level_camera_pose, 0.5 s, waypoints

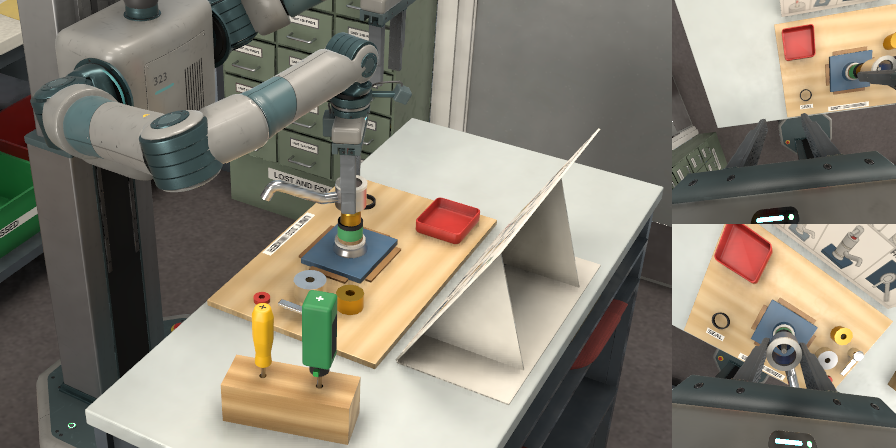R 38 1018 1630, 2 100 0, -13 0 -99, 53. L 103 897 1873, 0 100 0, -50 0 -87, 63. Camera 1150, 1 55 83, 100 -1 0
R510755658502600500487500401053 L526724718500600500450500413063

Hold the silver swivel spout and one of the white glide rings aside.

R510751658502600500487500401043 L526724718500600500450500414063
